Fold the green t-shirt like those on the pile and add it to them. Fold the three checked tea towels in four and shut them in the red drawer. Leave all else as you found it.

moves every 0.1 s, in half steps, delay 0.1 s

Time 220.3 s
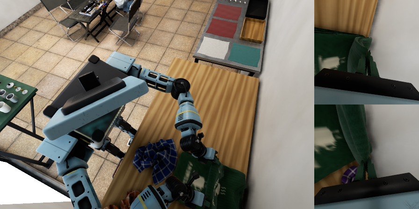C560 R549718242569567473562426476007e444671220 L567719288569567473562426475008e523682380

R524500483 L526498482 B485503501
R526500482 L526500482 B485503501
R523498482 L524500483 B485503500
R522498484 L522500484 B486503500
R521500485 L519500484 B488503501
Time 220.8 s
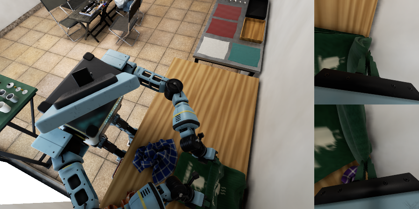C560 R549718242569567473562425476007e441672227 L568719288569567474562426475008e513680378

R519500487 L518500486 B489502501
R517500487 L518500488 B490502500
R513500489 L514498491498502499500 B491502500
R510500493 L509498491 B493501501
R509500494 L506500495 B495501501
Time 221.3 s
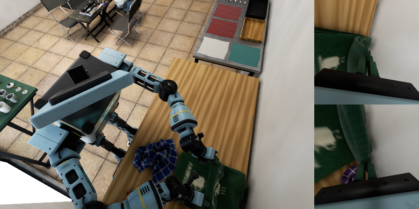C560 R549718242570567473562425476007e438672232 L567719288569567473562425475008e506680376

L506502495
R502502497
hold
hold
hold
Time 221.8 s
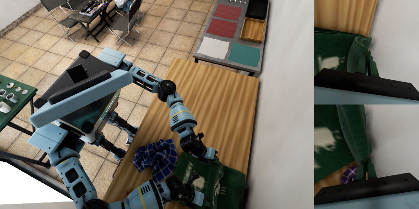C560 R550718242570567473562425476007e438672234 L568719288569567473562425475008e504681376

R490508503 L490508503
R483518507500500503500 L483518507500500503500
R477524508 L479524509
R473524510500500503500 L473524510500500503500
R469528512502500504500 L469528512502500504500
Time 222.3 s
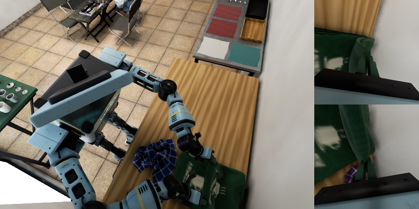C560 R545722243569568473563426476007e437674232 L564723290569567473563426475008e505683378

R467530511502500504500 L468532514502500504500
R465534514502500504500 L466534513502500504500e500536517
R462536515502500504500 L463534513502500504500e496546516
R462534515502500504500 L462534515502500504500e494546515
R461534514501500506500 L461534516501500506500e493546517
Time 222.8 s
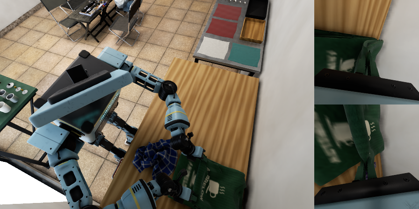C560 R536731247566570475566429474007e432677229 L554732293566570474565429474008e506691383

R461534514 L461536516501500506500e491550516
R462532515500500503500 L462534515502500504500e488548513
R462534515502500504500 L463532513e485548511
R465528514502500504500 L466528513502500501500e483546510
R466528513 L466530513502500504500e481544509
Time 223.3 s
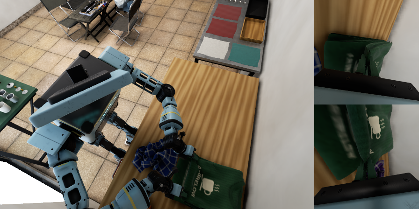C560 R525740251564573475568431473007e427681226 L544741297564573474568431473008e503704388

R469524512500500503500 L469526512e480542508
R475520511 L476520510e481534506
R479518509500500503500 L480518508502500501500e486526505
R486510505 L486510505e493514503
hold
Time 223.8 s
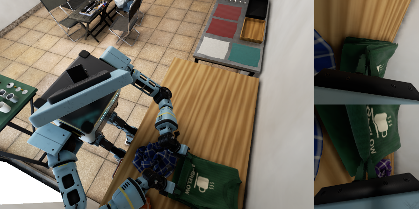C560 R518746254562574475569433473007e424683225 L536747300562574475569433472008e498714390

hold
hold
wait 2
R496502502498500496500 L496500502498500496500
R490504503497500490500 L490502503496500492500e488520506
R488504503495500489500 L489506505495500489500e481530509
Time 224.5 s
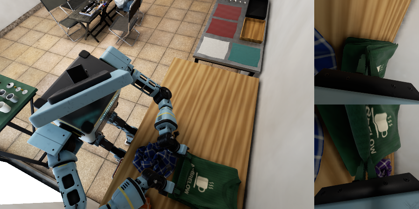C560 R518746254563573475568432474007e423684225 L536747301564573475568432473008e497715391

R488502506497500488500 L488504503497500488500e483528510
R489504505497500488500 L489504505495500489500e486524509
R490502503495500489500 L489504505497500490500e486522509
R493502503 L495500504497500493500
L497500500
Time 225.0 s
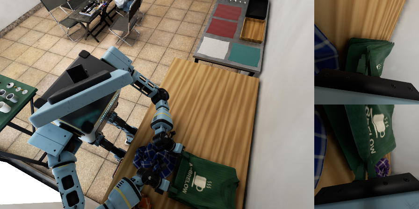C560 R515747255571565472560424476007e420688224 L533748302571565472560424476008e493723393

hold
hold
hold
R500500500500500500523 L500500500500500500522
hold
hold
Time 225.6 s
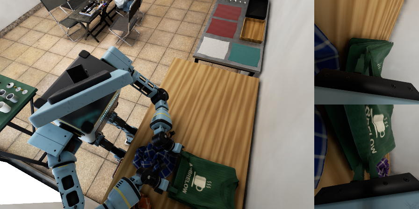C560 R514747255571564472560423476021e420688224 L533748302571564472560423476021e493723394

hold
hold
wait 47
R476496510500500503500 L477496508502500504503e487516501
R456492517503500507505 L454494516503500507505e475530504
R453486518504500508500 L450490518503500507500e472532502
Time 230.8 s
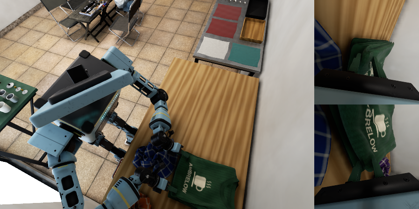C560 R511747257570566472561425476030e419688223 L529747303570566472561425476035e492724394

R462484515504500508505 L463486517504500508505e475524497
R479482509506506512500 L479482512506506512500e490508497
R492476504507512515506 L491474509508512516506e508490499
R500470503508514516500 L495468506508514516500e518480498
R500466500510516517506 L495462506508516516506
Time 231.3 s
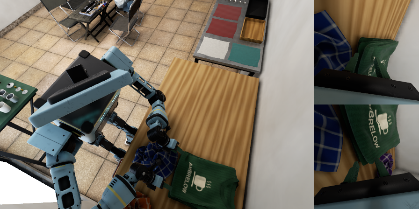C560 R504741260561574472567433468046e417683222 L522742307560575472567433468046e488728394

R501458498509518519500 L495454506510516517500
R500456500509518519507 L496454509512516518507
R500458500510518520500e525466510 L496454509510518520500
R499460502510518520504e526466512 L496456509510520520504
R496462505509522514500 L498462513511524515500
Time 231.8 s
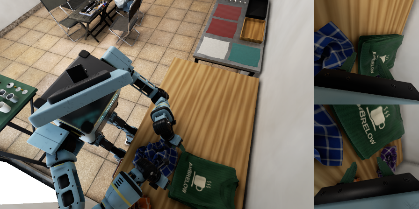C560 R504730260542586472571449451063e423675224 L521729309542586471571449451063e493721392

R497466508510526510503 L498466516510526510503
R499468509510528507500 L503466520510528507500e530462517
R499470512510530507503 L506470522510528507503e537450527
R499470512510530507500 L508470526510530507500e537448531
R498472516510530507504 L508472526510530507504e533450529
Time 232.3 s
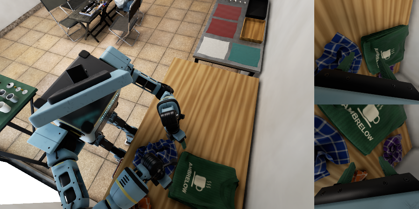C560 R503720262527592472559461429069e430670227 L522720314527592472559461429069e501711394

R499476519510530507500 L509472529510530507500e531452529
R499476519510530507503 L509474529510530507503e526450529
R499476519510530507500 L509478529510530507500e522450528
R499478519510530507503 L506478529510530507503e520452527
R500482520510530507500 L505482528511530508500e518454523
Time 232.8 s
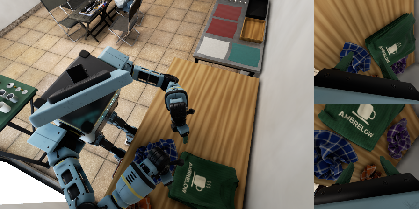C560 R503713267513596475538472412079e436667232 L524713322513596475537472411079e509698402

R500484520510530507500 L504484525510530507500e515456521
R499486519510530503500 L502486524509528504500e512456518
R499490519510528500504 L501488523510528500504e510458517
R499490519510528500500e505488506 L499488522510528500500e508458516
R499490519510528500500e504478505 L501488523510528500500e507460515
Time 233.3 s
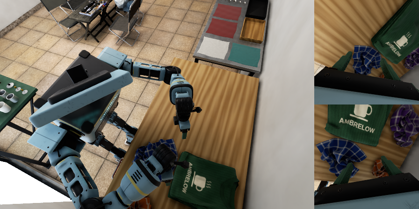C560 R503710273503599483512483402083e440666236 L525709329503598483511483402083e513685408

R499490519508528499500e502482504 L500488520510526500500e505460514
R497492518510526500503 L499492519510526500503e503462512
R497492518510524500500 L498492516508526499500e502464511
R497494518508524499500 L498494516508524499500e502466511
R497496518507522500500 L497496518507522500500e501476508
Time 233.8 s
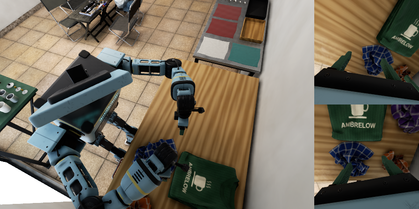C560 R502707278500600492487492401086e441663237 L525707334501600491486492401086e514675412

R498496516507520500503 L497494515507520500503e500480507
R499496514506520499500 L496494512507518500500e499480504
R498498513506518499500 L496498512507518500500e499480504
R496498512506516499500 L497498510506516499500e499486504
R497498510506514499500 L499498509506514499500
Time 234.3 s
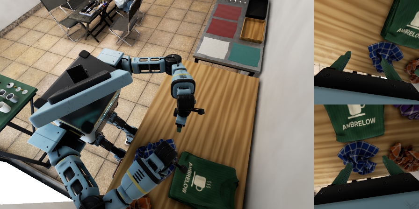C560 R502706282500600498468498405089e442663237 L524706338500600498468498405089e514668414

L498500506503508500500
hold
hold
R492504494500494500497 L494504495500508500497
R483508486500486500492 L486506492500516500500
